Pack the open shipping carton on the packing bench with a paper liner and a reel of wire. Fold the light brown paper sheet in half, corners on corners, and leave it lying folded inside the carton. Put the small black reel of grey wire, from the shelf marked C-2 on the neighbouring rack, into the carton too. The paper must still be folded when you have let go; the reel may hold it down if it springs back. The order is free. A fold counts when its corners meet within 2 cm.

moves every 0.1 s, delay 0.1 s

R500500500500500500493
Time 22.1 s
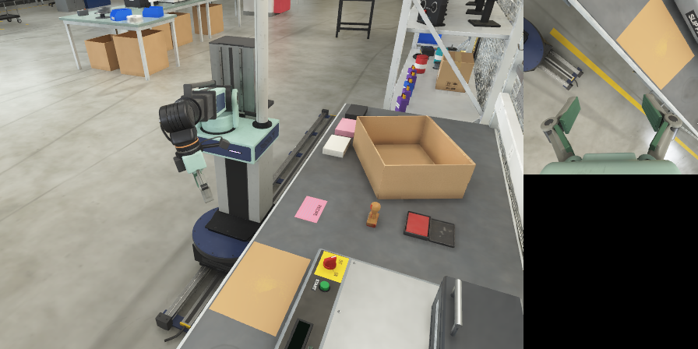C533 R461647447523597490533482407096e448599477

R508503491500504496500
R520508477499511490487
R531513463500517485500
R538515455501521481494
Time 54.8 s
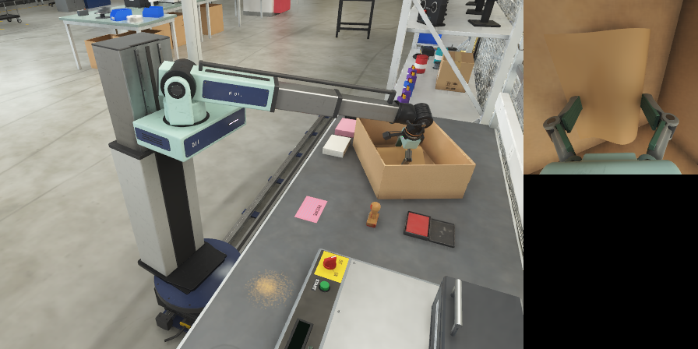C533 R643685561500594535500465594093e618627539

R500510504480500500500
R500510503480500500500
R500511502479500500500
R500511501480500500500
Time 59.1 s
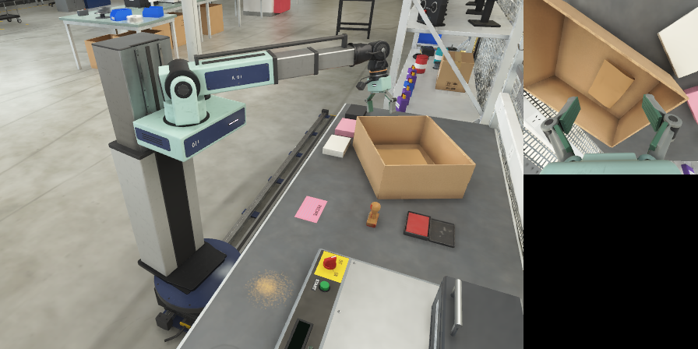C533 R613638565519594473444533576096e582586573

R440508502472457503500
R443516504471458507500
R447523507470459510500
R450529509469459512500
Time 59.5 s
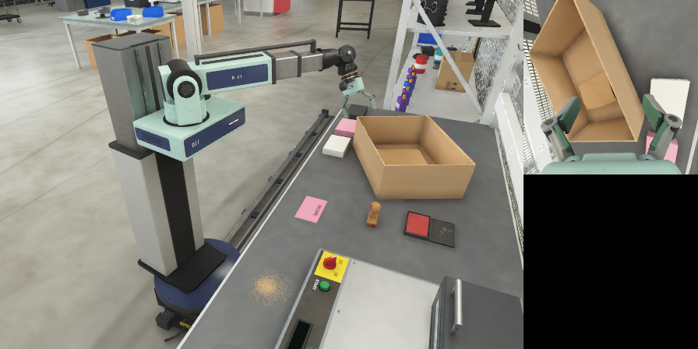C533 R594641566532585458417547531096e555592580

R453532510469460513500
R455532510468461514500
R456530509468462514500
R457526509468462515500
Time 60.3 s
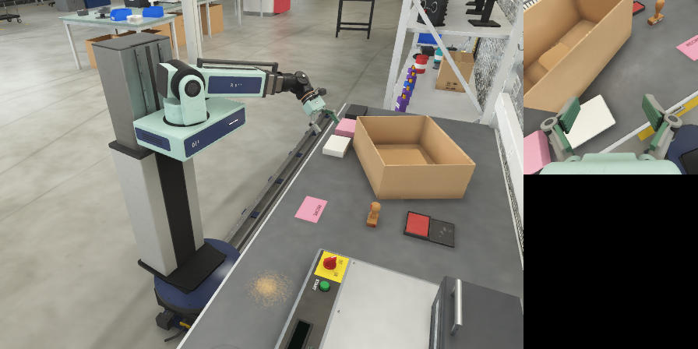C533 R567658571555561443424508436096e518616590

hold
hold
hold
hold
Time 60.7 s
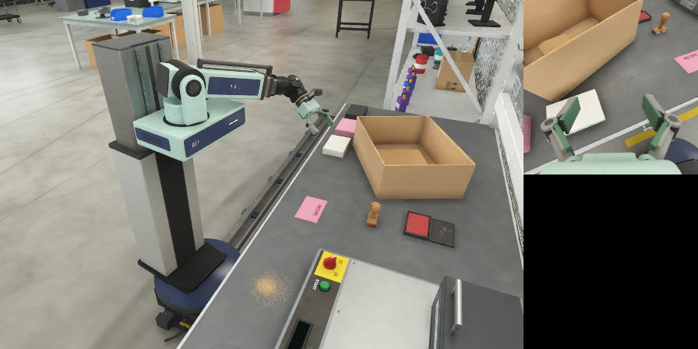C533 R564659572557559443430500429096e511619590

hold
B500502500
B499506500
B498511500
R500500501 B497516500
B497521500
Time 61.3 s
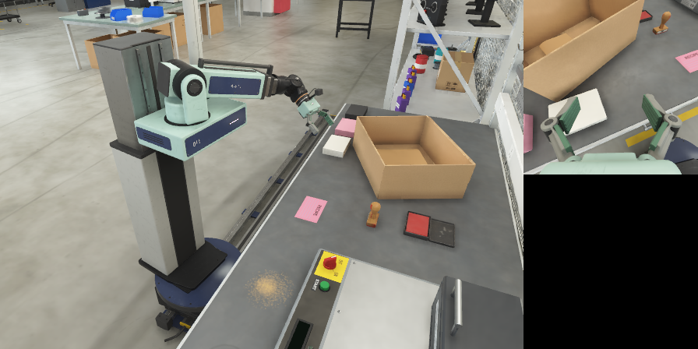C533 R565659574557559443429500429096e512619592

B496526499
B495530499
B494534500
B493538500
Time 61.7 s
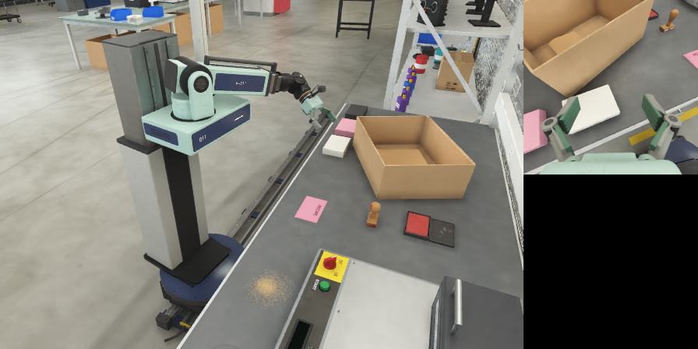C533 R569659583557559443429500429096e517619601

B493542499
B493546499
B491550500
B490554500
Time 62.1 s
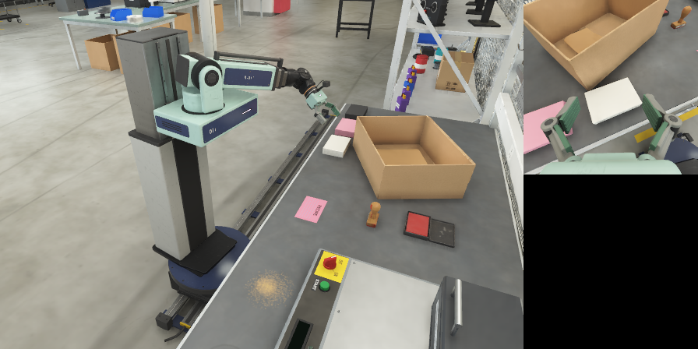C533 R577659598557559443429500429096e524619617

B491557499
B490560499
B489563499
B489566499
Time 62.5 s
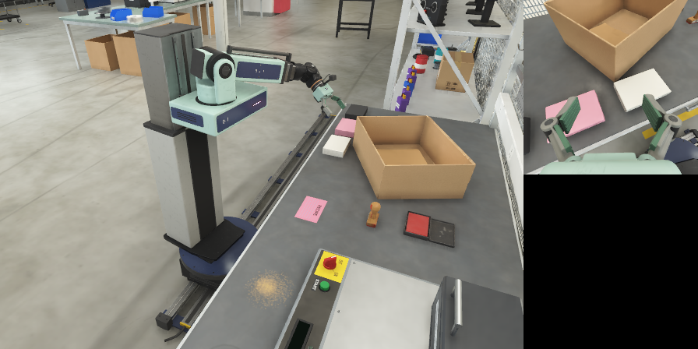C533 R587659619557559443429500430096e534619638

B488568499
B487570499
B488572499
B488574499
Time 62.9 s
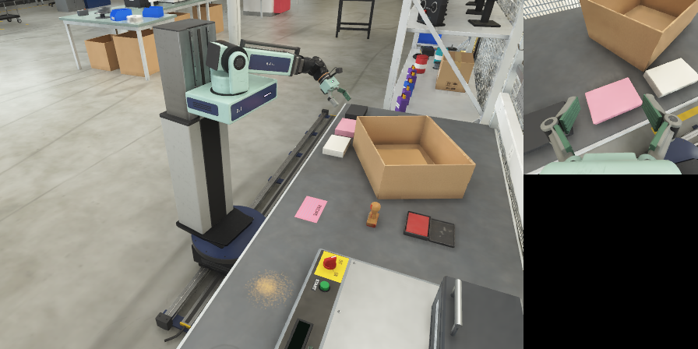C533 R599659645557559443429500430096e546619664

B486576499
B486577499
B487578499
B486578499
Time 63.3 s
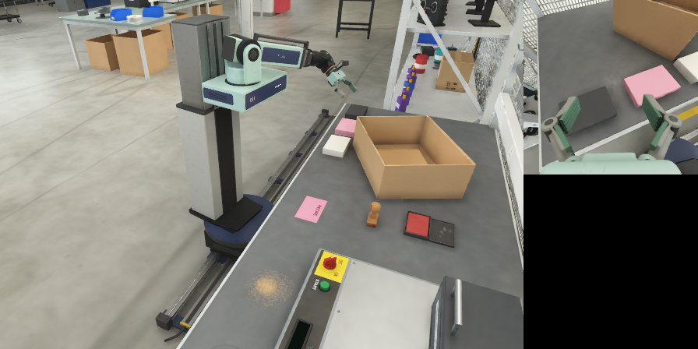C533 R612659673557559443429500430096e560619692

B485578499
B486578500
B487577499
B486577499
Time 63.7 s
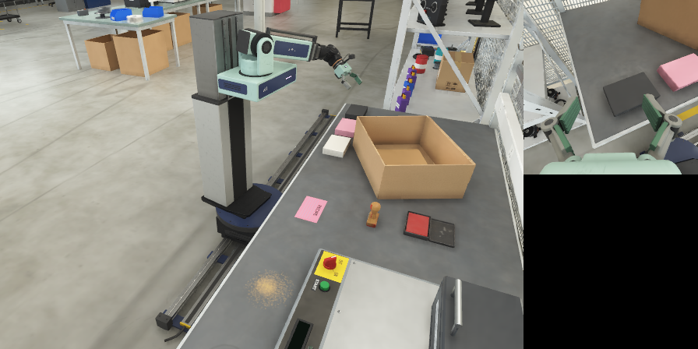C533 R626659703557559442429500430096e574619722

B486576499
B486575499
B487573499
B487572499
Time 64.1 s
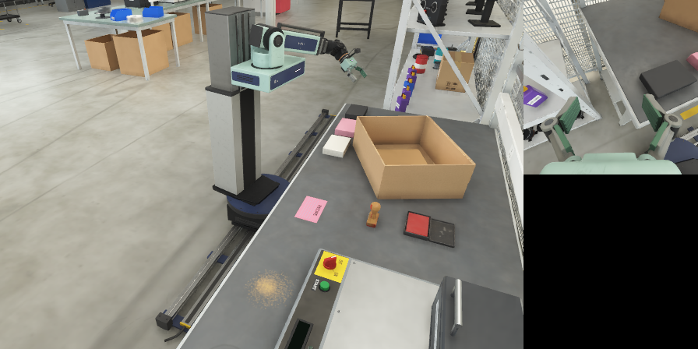C533 R640659732556559442428500430096e588619751

B487570499
B487568499
B488565500
B489562500
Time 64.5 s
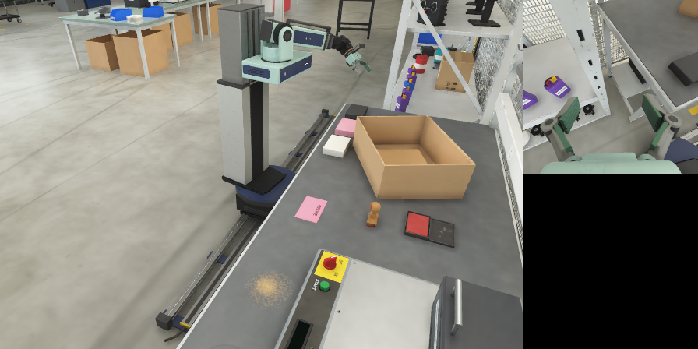C533 R653659758556559442428500430096e601619778

B489559499
B489556499
B490552499
B491548500
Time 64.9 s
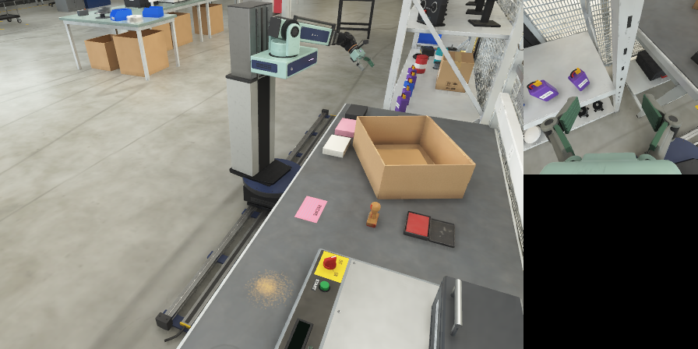C533 R663659781556559442428500431096e611619800

B492545499
B492541499
B493537499
B494533500
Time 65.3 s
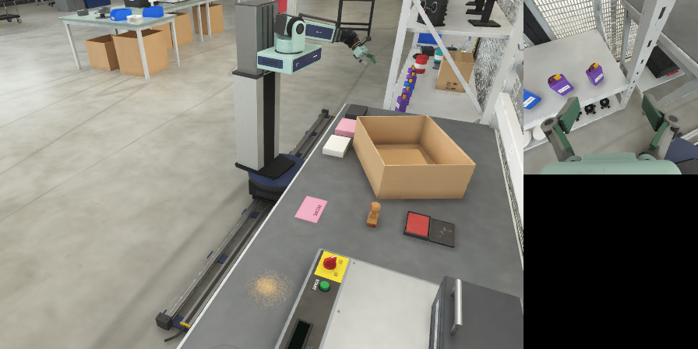C533 R672659798556559442428500431096e620619818

B495528500
B495524500
B496519500
B497515500
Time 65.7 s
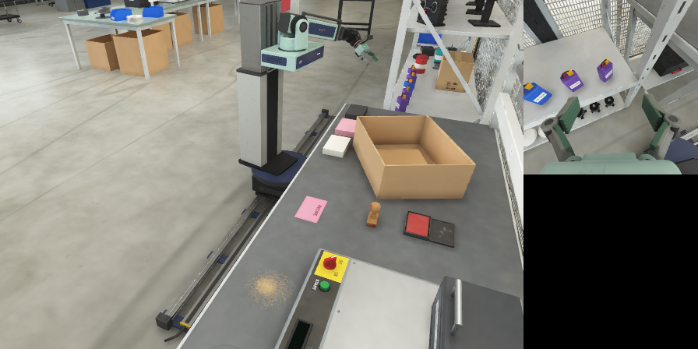C533 R677659809556559442428500431096e625619829

B498510500
hold
B500502500
B500504500
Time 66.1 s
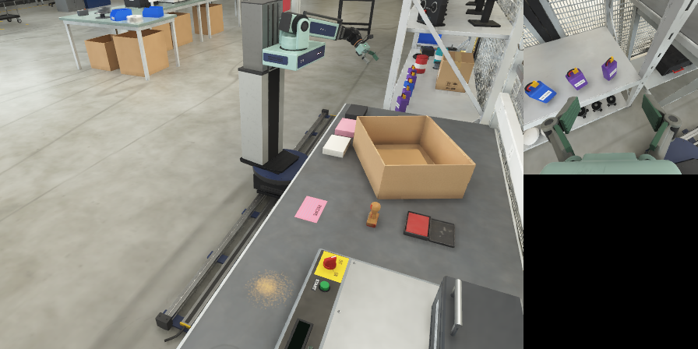C533 R679659813556559442428500431096e627619833

B498509500
B497515500
B496520500
B495524500
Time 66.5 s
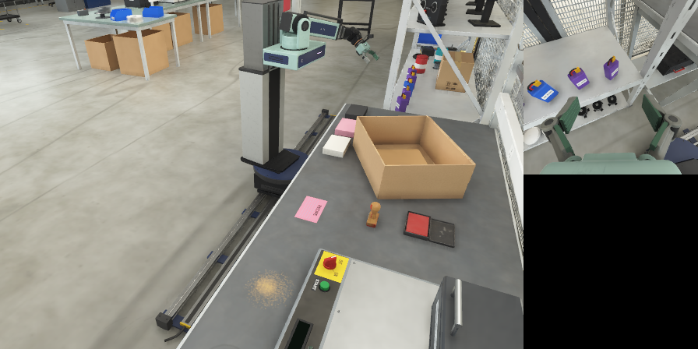C533 R680659816556559442428500431096e628619836

B495528500
B494533500
B493537500
B492541500
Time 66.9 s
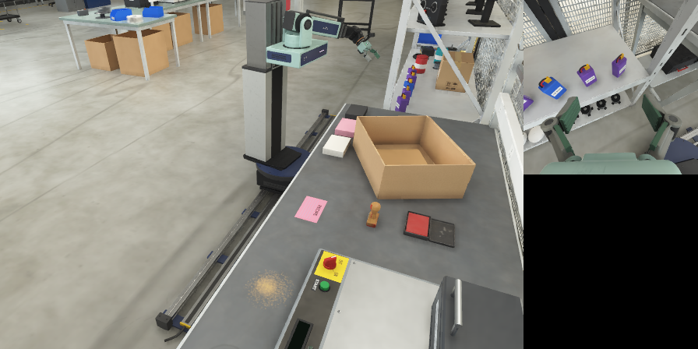C533 R685659826556559442428500431096e633619846

B491545500
B491549500
B490553501
B489556501
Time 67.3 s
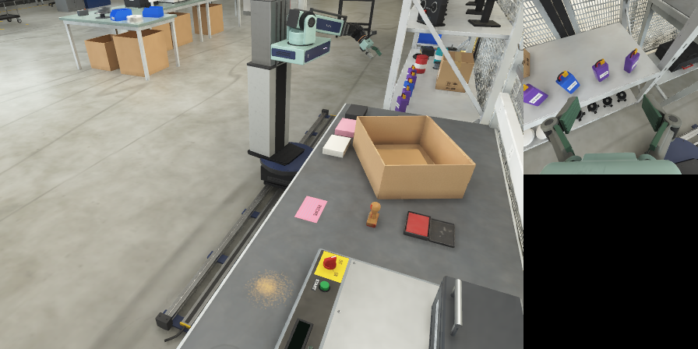C533 R693659844556559442428500431096e641619863

B489560500
B488563500
B487565500
B487567501
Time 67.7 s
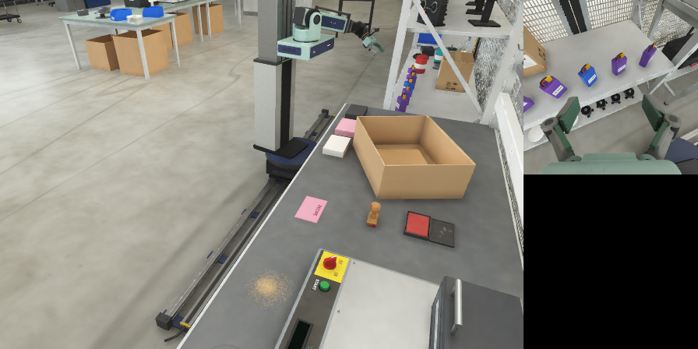C533 R704659866556559442428500431096e651619886

B487570501
B487572500
B486574500
B486575500
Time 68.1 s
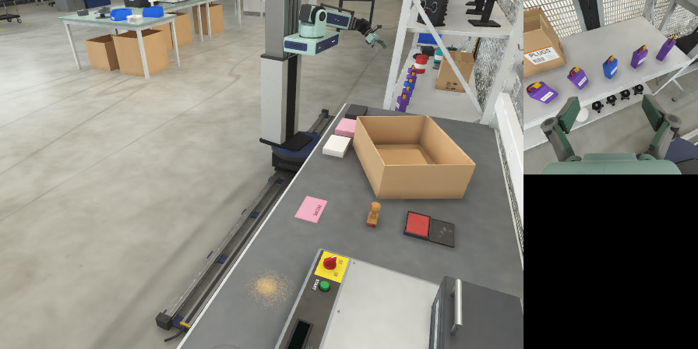C533 R716659893556559442428500431096e664619913

B486576501
B486577501
B485578500
B485578500
